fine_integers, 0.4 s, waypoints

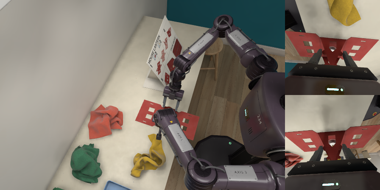R 458 -182 68, 14 49 -86, -96 27 0, 65. L 487 -86 70, -10 -34 -93, 96 -28 0, 70. Base. Camera 505 362 1130, 10 -50 -86, -99 -9 -7
45808,-18240,6830,-16127,21375,4481,6469,48674,-8599,7007,23104,17358,-4266,7011,0,0,0

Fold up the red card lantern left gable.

45774,-18312,6743,-16124,21377,4500,8569,48740,-8484,6827,23113,17368,-4271,8556,10,6,3
